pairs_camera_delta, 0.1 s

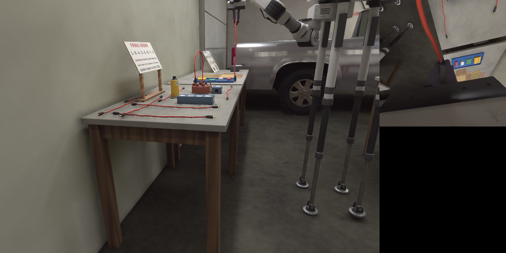R 311 -701 1599, 11 81 58, -97 -5 26, 14. Base. Camera 1102, -3 -95 -31

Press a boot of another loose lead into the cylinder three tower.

position x=+0 y=+0 z=+0 rotation rx=+0.0 ry=-0.3 rz=-0.2 grip=-14 | base forward=+0 left=+0 turn_left=+0.0
